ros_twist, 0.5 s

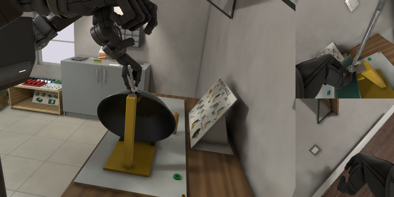R 601 -283 508, 64 0 -77, 77 0 64, 10, tips 14 23 90, 14 56 92, 5 36 62, -9 34 55, -18 33 50. L 509 97 317, -1 0 -100, -95 -33 1, 0, tips 13 -30 104, 13 -47 105, 5 -37 54, -8 -34 49, -18 -33 44. Base. Camera 661 -631 538, -12 94 -33, 99 15 8

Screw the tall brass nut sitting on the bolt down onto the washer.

right_twist: {linear: {x: 0.000, y: 0.002, z: 0.000}, angular: {x: 0.00, y: 0.00, z: 0.00}}
right_gripper: {position: 0.010}
right_thumb: {thumb_x: 0.000, thumb_y: 0.000, thumb_z: 0.000}
right_index: {index_x: 0.000, index_y: 0.000, index_z: 0.000}
right_middle: {middle_x: 0.000, middle_y: 0.000, middle_z: 0.000}
right_ring: {ring_x: 0.000, ring_y: 0.000, ring_z: 0.000}
right_little: {little_x: 0.000, little_y: 0.000, little_z: 0.000}
left_twist: {linear: {x: 0.001, y: 0.001, z: 0.000}, angular: {x: 0.00, y: -0.01, z: -0.68}}
left_gripper: {position: 0.000}
left_thumb: {thumb_x: 0.000, thumb_y: 0.000, thumb_z: 0.000}
left_index: {index_x: 0.000, index_y: 0.000, index_z: 0.000}
left_middle: {middle_x: 0.000, middle_y: 0.000, middle_z: -0.002}
left_ring: {ring_x: 0.000, ring_y: -0.002, ring_z: -0.002}
left_little: {little_x: -0.001, little_y: -0.002, little_z: -0.001}
cmd_vel: {linear: {x: 0.000, y: 0.000}, angular: {z: 0.000}}
